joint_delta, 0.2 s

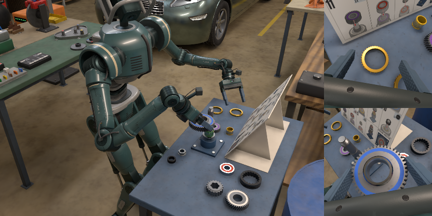R joints 35 34 -18 114 -114 88 -15, 492 -145 1024, 38 58 -72, 84 -54 1, 102. L joints 3 46 -2 102 -109 62 -36, 485 318 863, 52 -46 -72, -66 -75 0, 88. Torso joints 417. Base. Camera 894 -1123 1756, -43 72 -54, 86 51 -1

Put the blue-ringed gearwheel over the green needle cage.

R553451453512471523559490 L498500501500501499498500 B500500500
